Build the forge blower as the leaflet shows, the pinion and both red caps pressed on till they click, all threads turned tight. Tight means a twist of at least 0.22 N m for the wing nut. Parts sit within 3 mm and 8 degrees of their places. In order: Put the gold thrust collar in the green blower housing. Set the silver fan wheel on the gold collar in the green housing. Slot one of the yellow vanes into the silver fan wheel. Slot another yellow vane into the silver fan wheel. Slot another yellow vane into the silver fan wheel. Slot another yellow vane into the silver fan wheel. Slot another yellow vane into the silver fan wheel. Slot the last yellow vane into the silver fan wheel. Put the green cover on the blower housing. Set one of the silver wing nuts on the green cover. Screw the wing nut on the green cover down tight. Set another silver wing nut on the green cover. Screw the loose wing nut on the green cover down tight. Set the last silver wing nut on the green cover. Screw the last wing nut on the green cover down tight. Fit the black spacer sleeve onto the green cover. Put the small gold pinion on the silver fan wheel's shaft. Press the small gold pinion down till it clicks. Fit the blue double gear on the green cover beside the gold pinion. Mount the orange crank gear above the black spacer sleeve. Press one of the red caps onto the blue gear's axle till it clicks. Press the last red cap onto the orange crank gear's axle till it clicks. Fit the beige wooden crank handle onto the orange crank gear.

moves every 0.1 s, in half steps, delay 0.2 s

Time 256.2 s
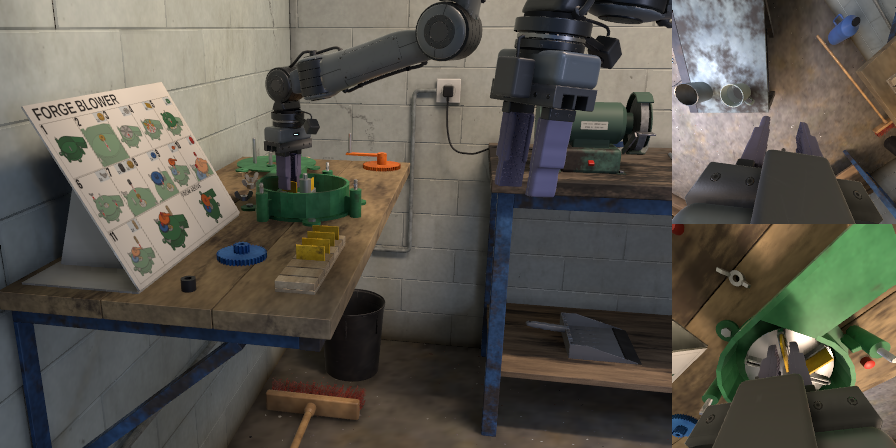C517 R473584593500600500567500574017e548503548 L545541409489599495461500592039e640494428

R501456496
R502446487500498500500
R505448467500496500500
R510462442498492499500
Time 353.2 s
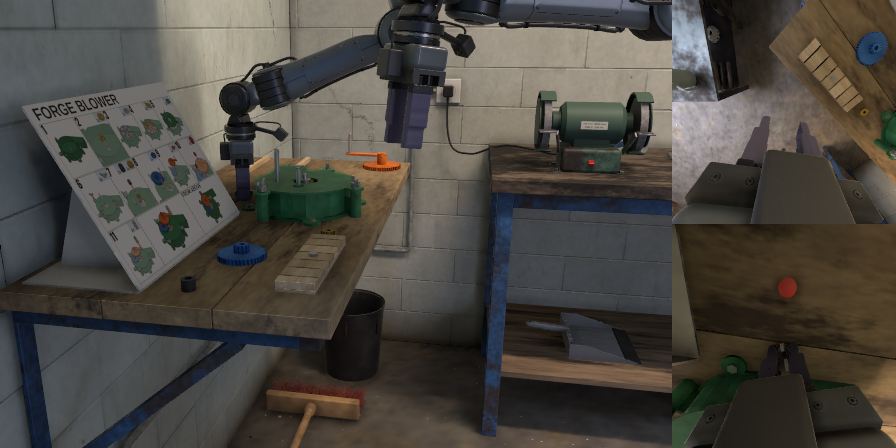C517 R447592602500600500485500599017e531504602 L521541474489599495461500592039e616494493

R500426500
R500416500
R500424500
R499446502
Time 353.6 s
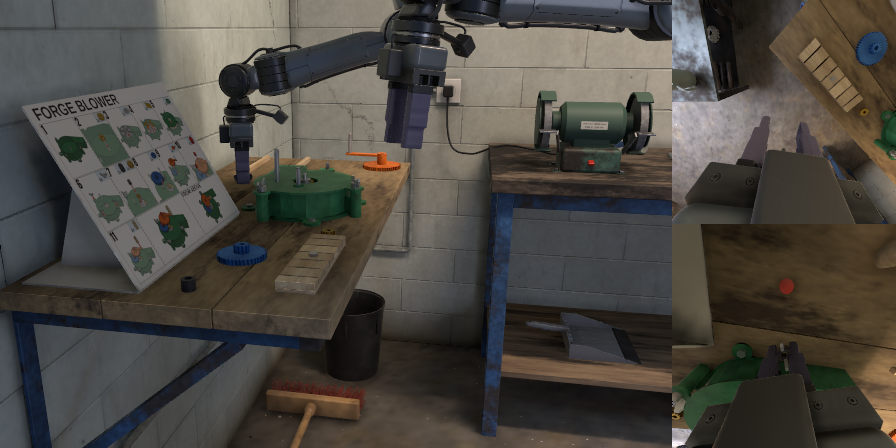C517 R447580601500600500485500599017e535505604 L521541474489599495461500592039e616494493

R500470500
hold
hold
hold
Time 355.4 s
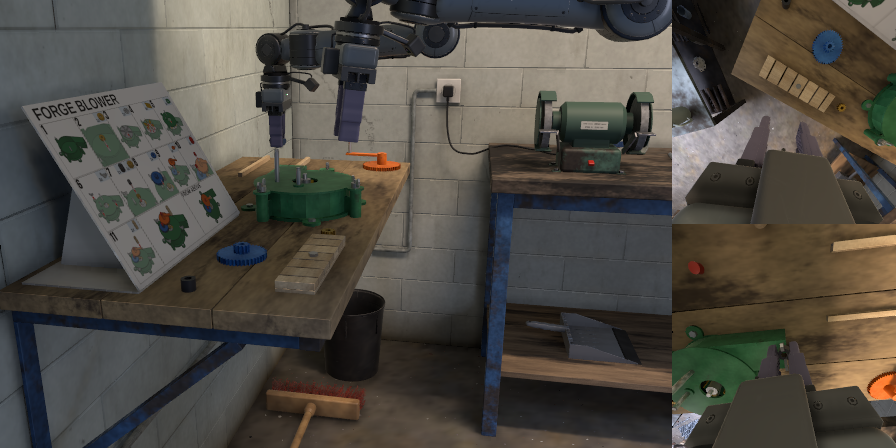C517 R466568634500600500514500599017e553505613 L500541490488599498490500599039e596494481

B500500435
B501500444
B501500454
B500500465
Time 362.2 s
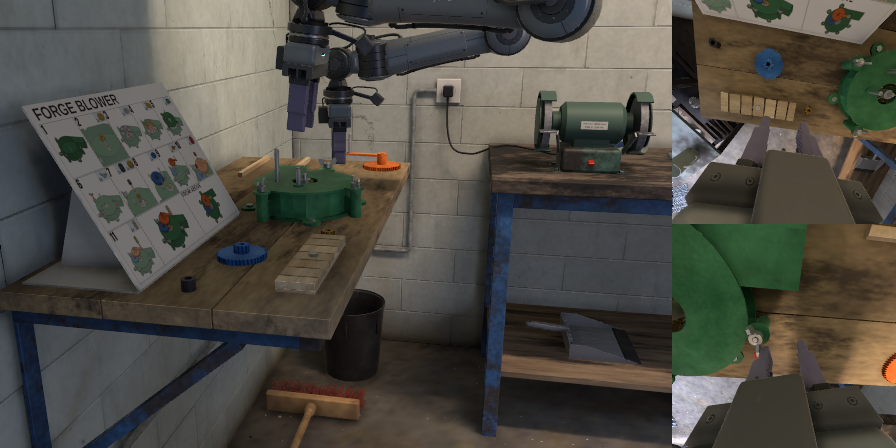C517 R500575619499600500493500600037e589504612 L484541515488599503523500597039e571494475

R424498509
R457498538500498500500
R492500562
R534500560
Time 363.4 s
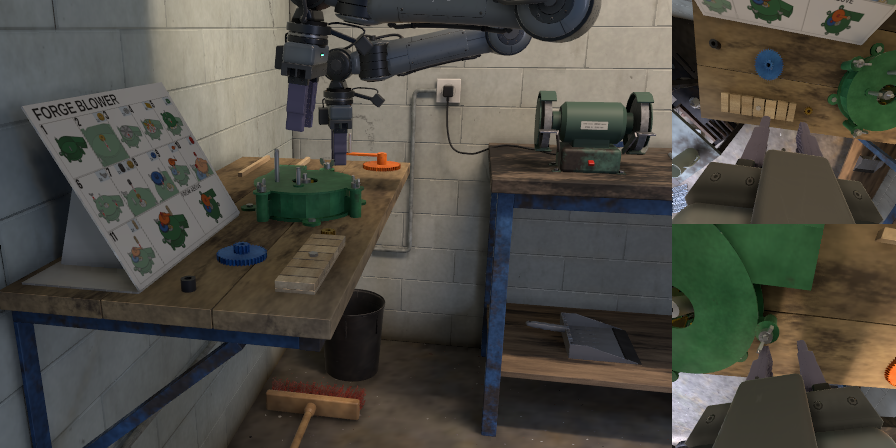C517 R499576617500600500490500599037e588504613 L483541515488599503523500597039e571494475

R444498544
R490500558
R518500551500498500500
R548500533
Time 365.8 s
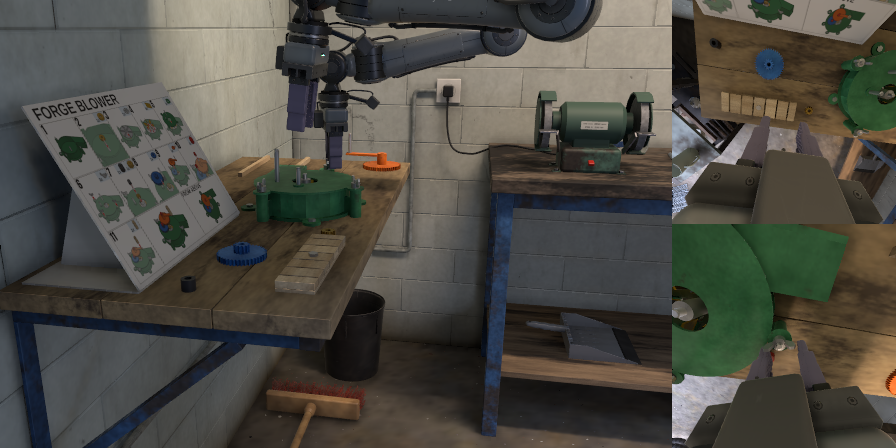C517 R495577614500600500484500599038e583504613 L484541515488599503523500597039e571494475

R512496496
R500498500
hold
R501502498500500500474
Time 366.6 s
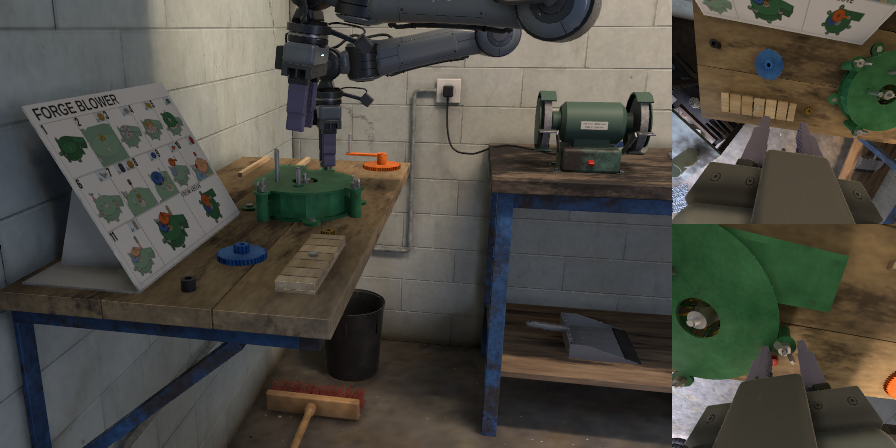C517 R493575613499600500484500599038e583504614 L484541515488599503523500597039e571494475

hold
hold
R500500500500516500500
R500500500500540500500
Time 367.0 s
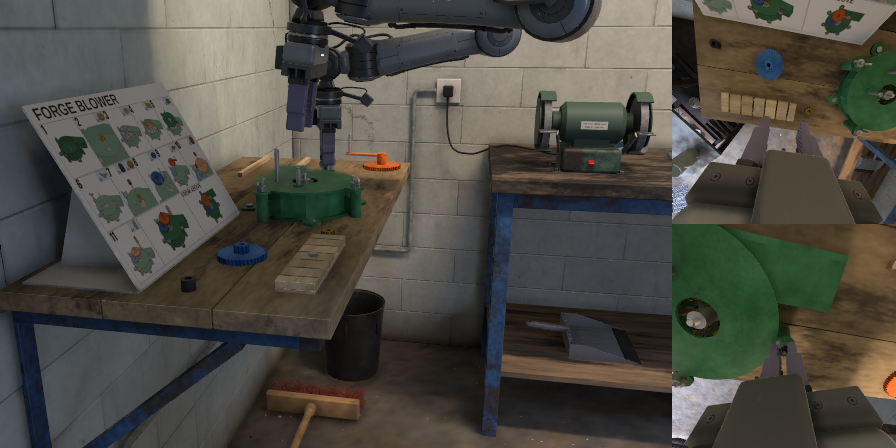C517 R493575613499600500484500599012e583504614 L483541515488599503523500597039e571494475

R500500500498554499500
R500500500498558499500
R500500500500552500500
R500500500500540500500
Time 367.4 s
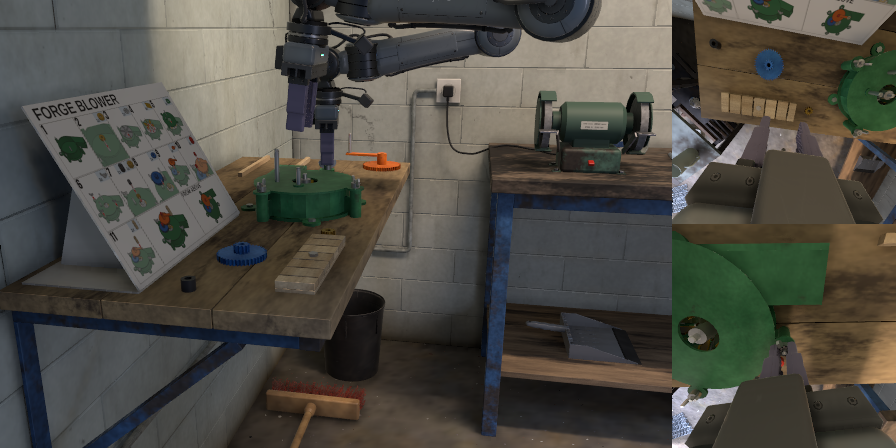C517 R493575613500600500508500600012e582505613 L483541515488599503523500597039e571494475

R500500500500532500500
R500500500500532500500
R500500500500534500500
R498500499500532500497
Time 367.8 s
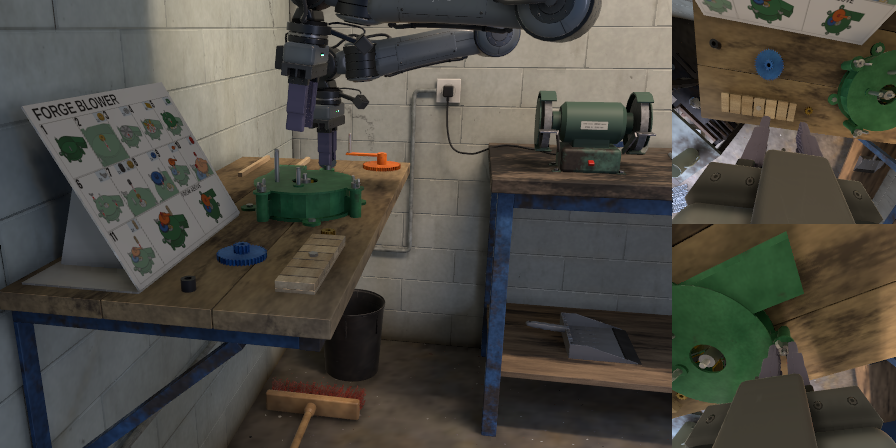C517 R493575613500600500540500592014e581505612 L483541515488599503523500597039e571494475

R498500499500524500500
R500500500500512500505
hold
hold
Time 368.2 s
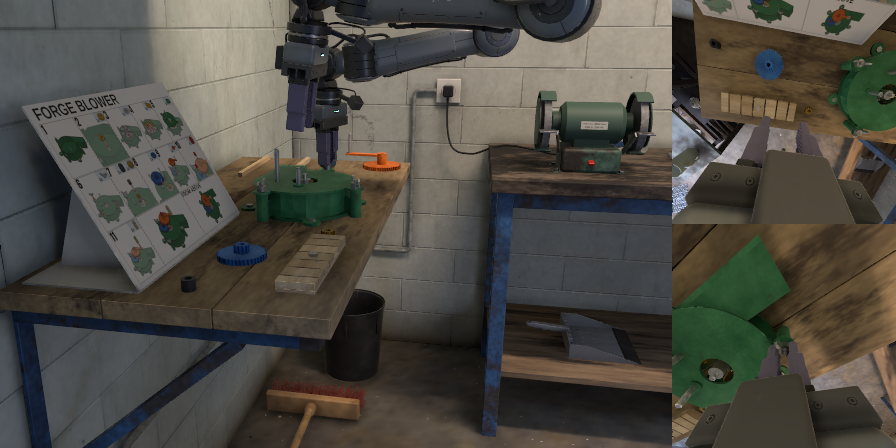C517 R493575613500600500557500582015e581505611 L484541515488599503523500597039e571494475

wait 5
R500500500500504500525 L500500500500500500497
hold
hold
hold
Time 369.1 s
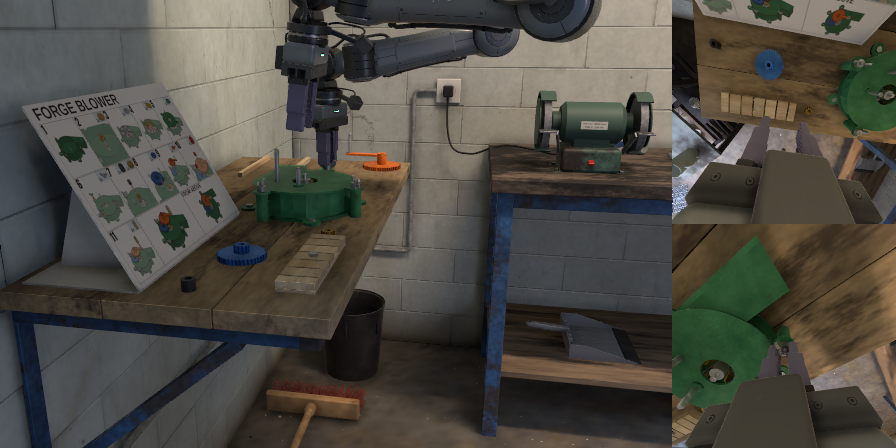C517 R493575613500600500558500582015e581505611 L484541515488599503523500597039e571494475

hold
hold
R498498499 L498502499
R498492499 L492508490500496500500
R502484501 L482518480499492497500
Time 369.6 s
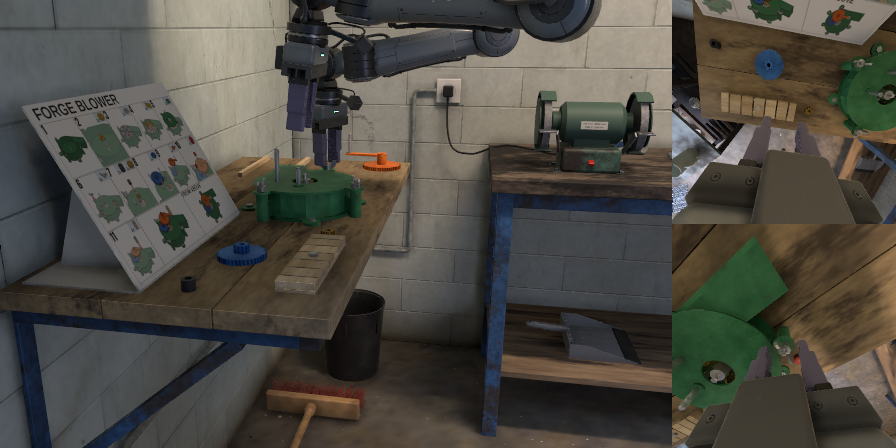C517 R493575613500600500559500581040e581505611 L483541515488599503523500597036e571494475

R508472506 L469532467499488497500
R518458512501496503500 L457546454499484497500
R531448521502492504500 L450556442498480496500
R544442528504490505500 L446560437499478494500
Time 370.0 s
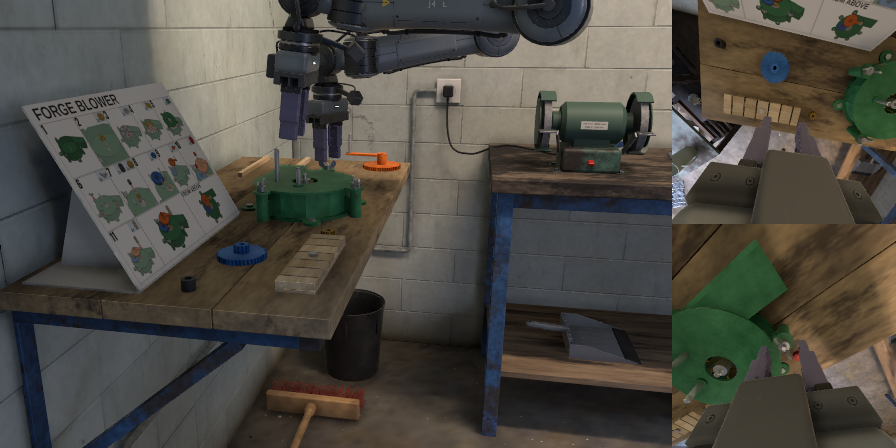C517 R494571613500600500559500581040e582505613 L479545511489599502518500598036e571496481

R554438534504486505500 L441562433501476496500
R562438540504484505500e570480536 L440564435499476497500
R564440541504486505500 L441564433498476496500
R561442539503486507500 L441562433499476494500
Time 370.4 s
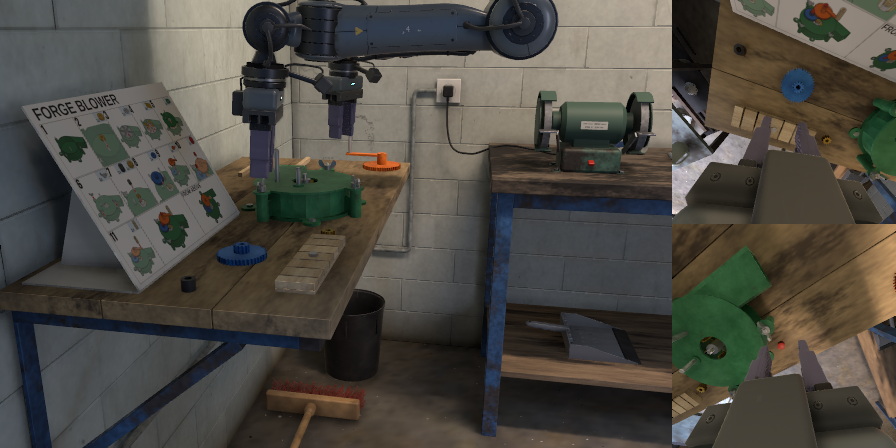C517 R503559619496600502552500585040e594502621 L468558498493600501501499600036e562501496

R556446535503486507500 L441560433499476494500
R547456530504488505500 L443560435499478497500
R533470522503492502500 L445556439499480497500
R520482513502496501500 L453548449499482497500
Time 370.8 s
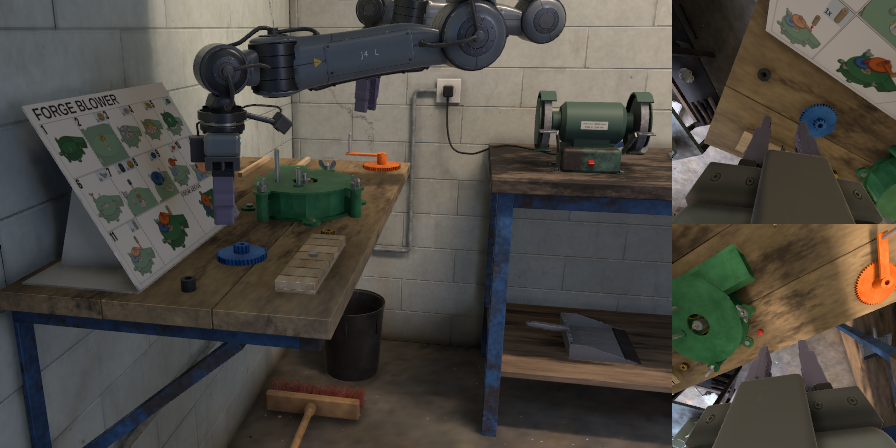C517 R516545627490599504543501590040e610497623 L455572484498600500483500599036e544504500

R508492506 L465532462498486499500
L480520477498492499500
L492510490500496500500
hold
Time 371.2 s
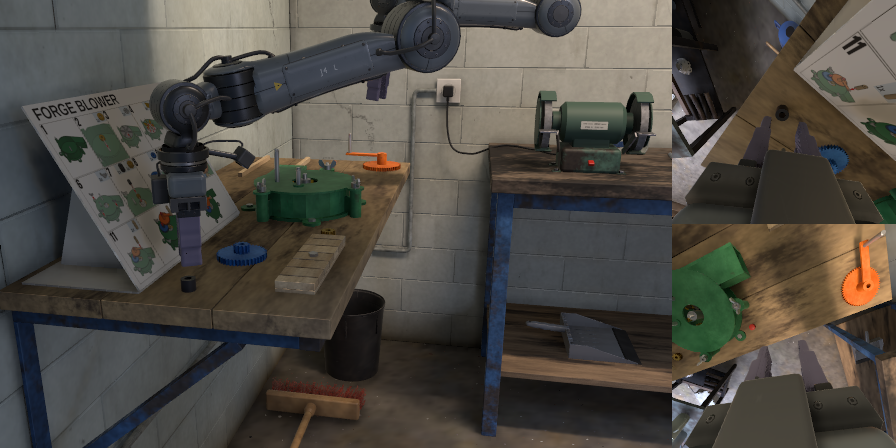C517 R521541630488599505539500592040e615494622 L445582473500600500470500595036e528505499

R500500500
hold
hold
hold
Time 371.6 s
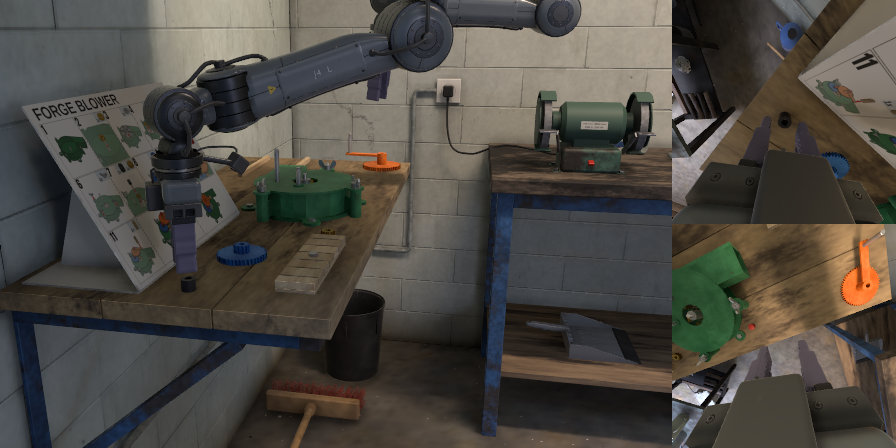C517 R521541630489599505539500592040e615494622 L444584471500600500468500595036e527504498

hold
L499508502
L501518503
L502530504
L503536502
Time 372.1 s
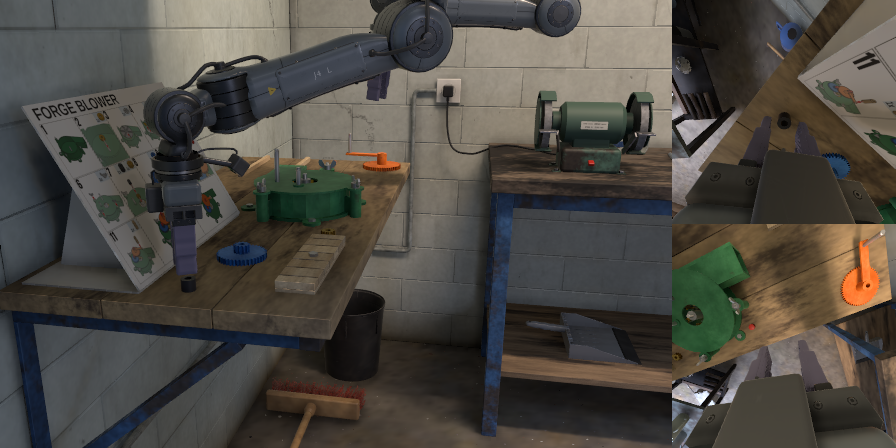C517 R521541630489599505539500592040e615494622 L444585472500600500468500595036e526504499

L502528501
L498516499
hold
L500502500
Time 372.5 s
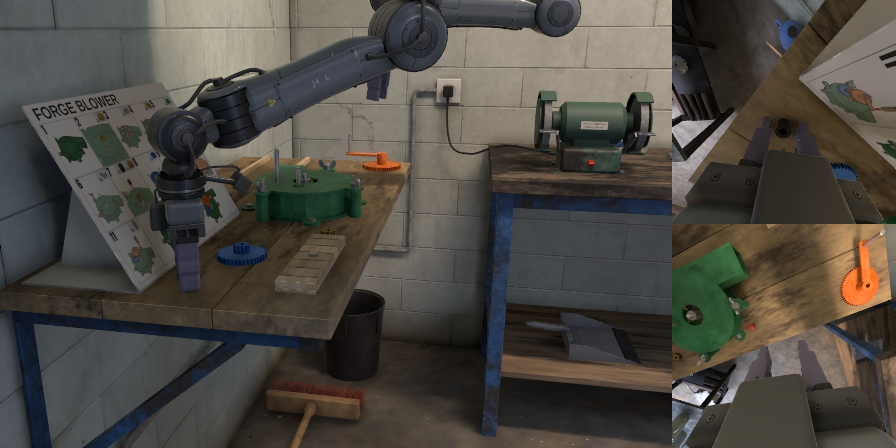C517 R521541630489599505539500592040e615494622 L444591472500600500469500595036e524504499

hold
hold
hold
L500500500500500500464
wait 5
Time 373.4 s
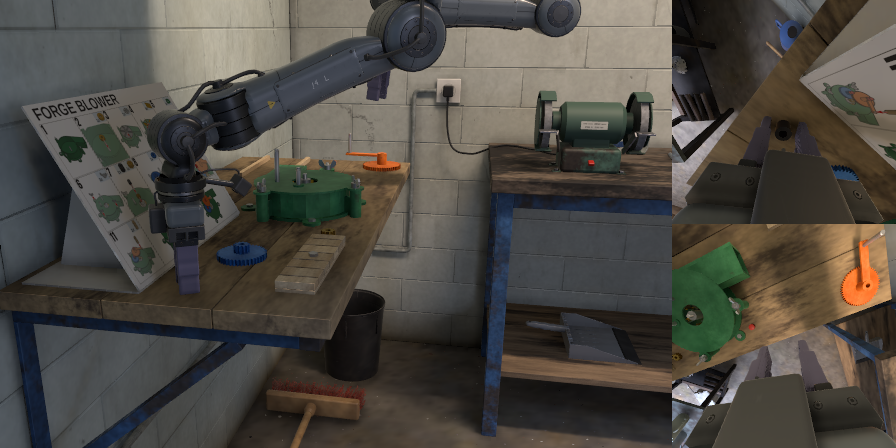C517 R521541630489599505539500592040e615494622 L444592472500600500468500595035e524504499

hold
hold
L500494500
L501488503
L502474511500502500500
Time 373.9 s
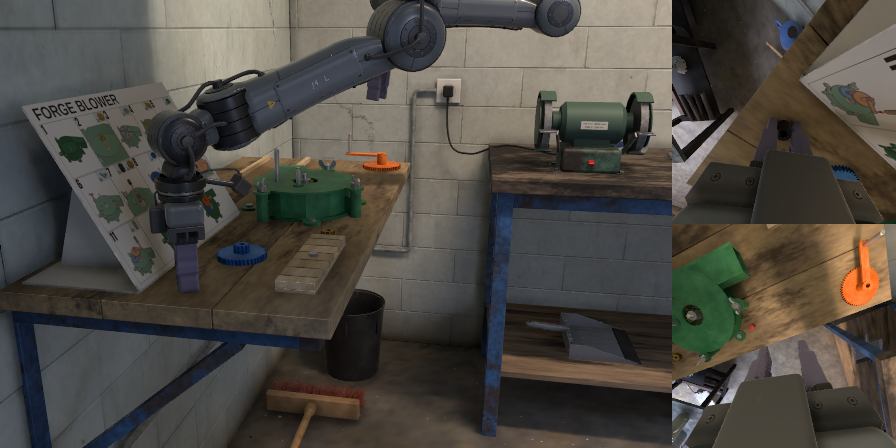C517 R521541630489599505539500592040e615494622 L444592472500600500468500595021e524504499

L503458524500506500500
L508446542501512498500
L513438559501518498500
L514434575500520500500
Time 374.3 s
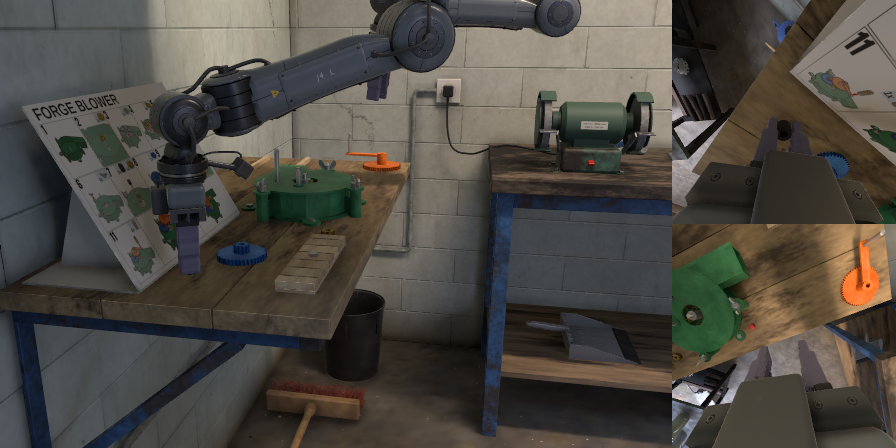C517 R521541630489599505539500592040e615494622 L445585476500600500472500596021e527504499

L517434582500522500500
L518434584501524498500
L516434583501522498500
L516434583500522500500
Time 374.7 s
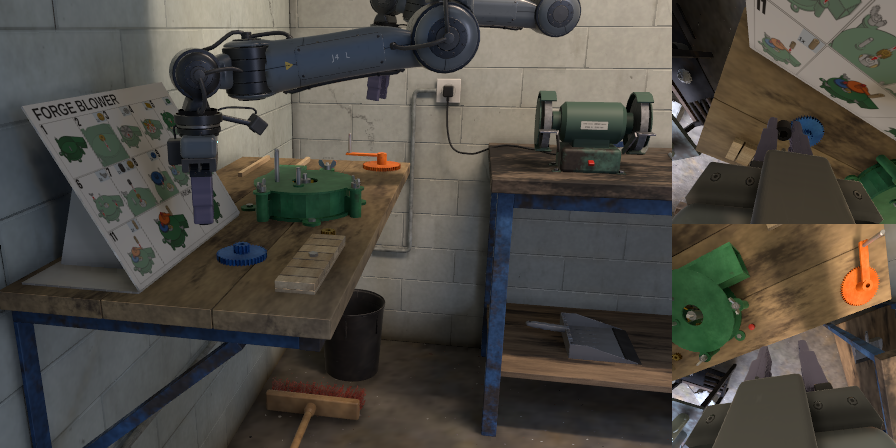C517 R521541630489599505539500592040e615494622 L449570492500600500487500599021e537505498

L515436585501524503500
L515444588502524504500
L515458592503526507500
L516474598503528507500
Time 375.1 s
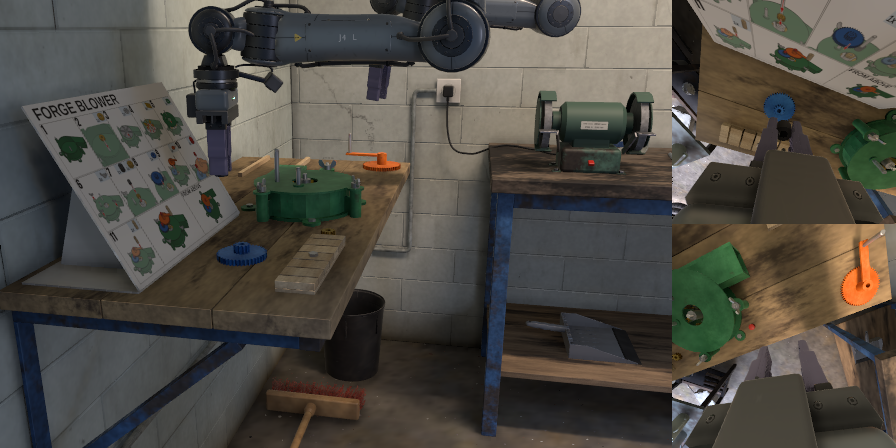C517 R521541630489599505539500592040e615494622 L452556511498600500505500600021e541505493

L518488602502528504500
L519498607501528498500
L521504608499528497500
L522508607499528497500
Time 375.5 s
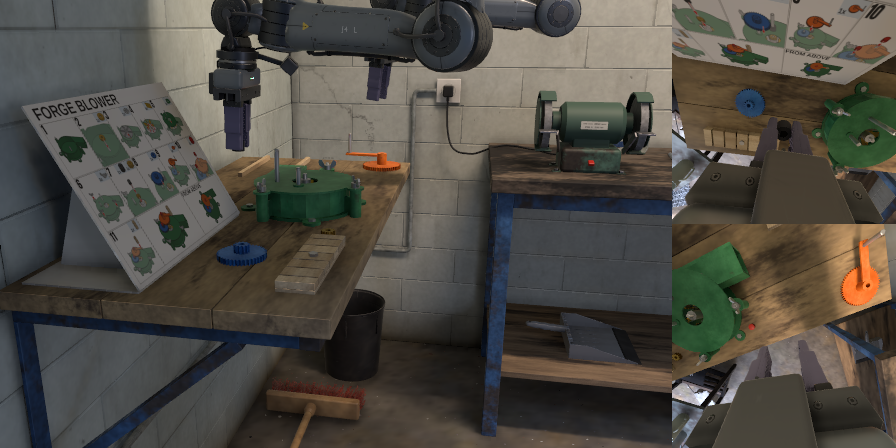C517 R521541630489599505539500592040e615494622 L456551533495600502525500597021e540505491

L522512602499530494500
L523516605499530494500
L522518607498528496500
L521518601499526497500
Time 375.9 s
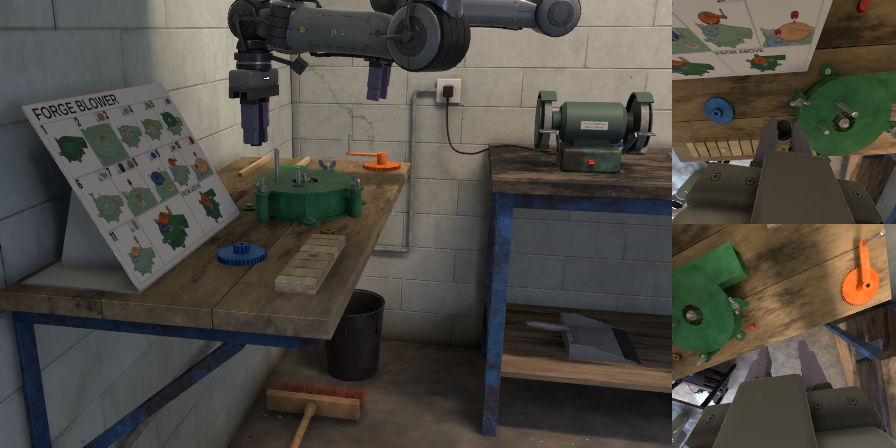C517 R521541630489599505539500592040e615494622 L461553556499600501546500589021e532505497

L518514592500526500500
L514512572500520500500
L511508548500514500500
L506504526
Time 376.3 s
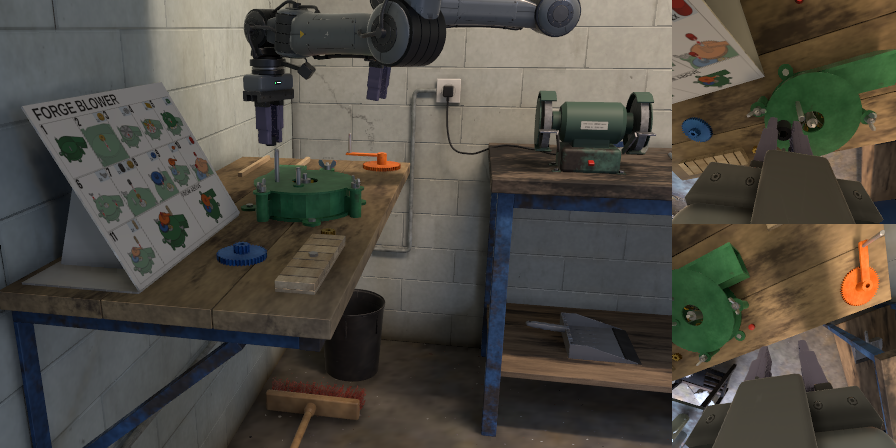C517 R521541630489599505539500592040e615494622 L466557577500600499563500578021e525504508

hold
L499500502
hold
hold
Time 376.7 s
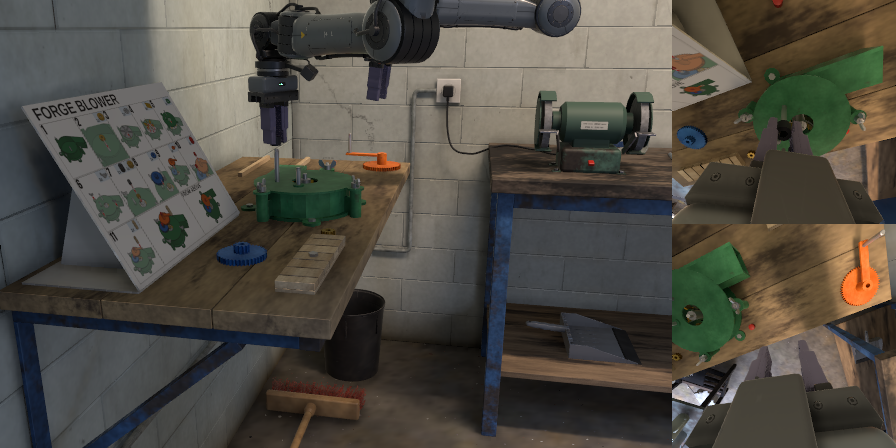C517 R521541630489599505539500592040e615494622 L467558582500600500566500575021e523503512

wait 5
L501502498
L503504499
L503506499
L503508499503502499500
L501510498
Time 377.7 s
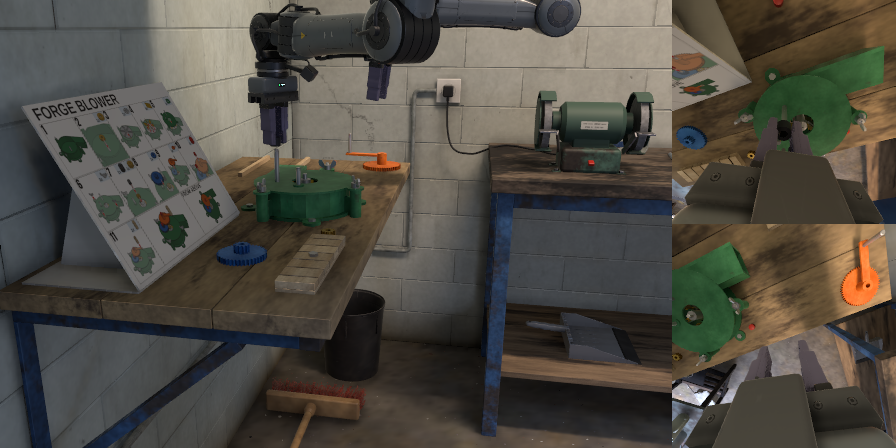C517 R521541630489599505539500592040e615494622 L467558582500600500566500575021e523503512

L501510498500500500500
L500510500
L500508500
L500506500
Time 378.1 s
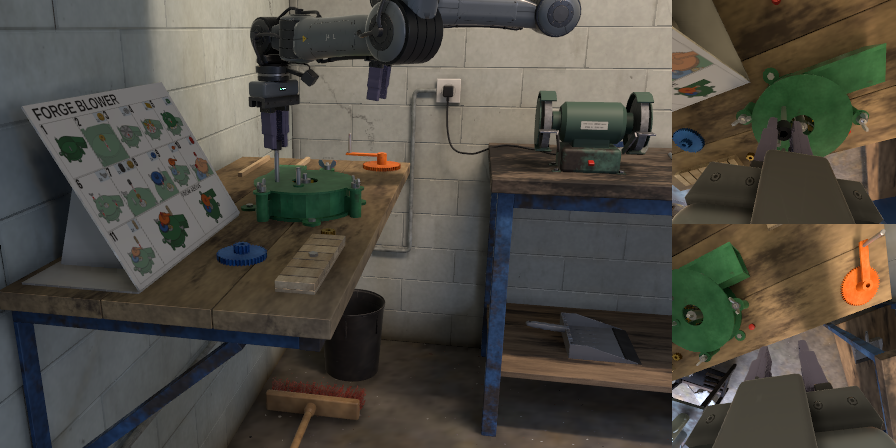C517 R521541630489599505539500592040e615494622 L467560582500600501566499575021e524503512

L500502500
hold
hold
hold
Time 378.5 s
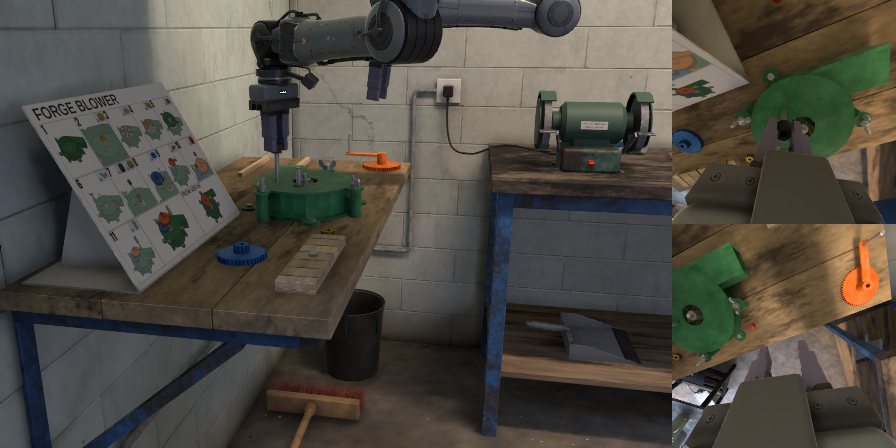C517 R521541630489599505539500592040e615494622 L467562582500600500566500575021e524503512

L500510500
L500524500
L500538500
L500548500
L500550500
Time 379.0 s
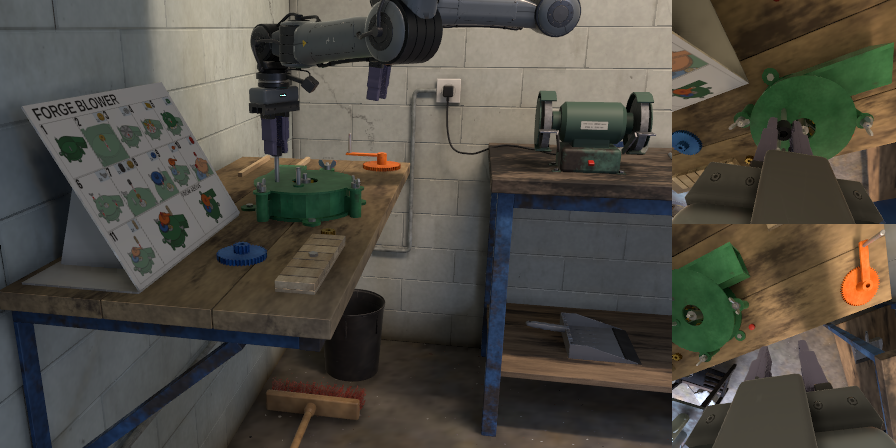C517 R521541630489599505539500592040e615494622 L467564582500600500566500575021e524503512

L500544500
L500530500
L500518500
hold
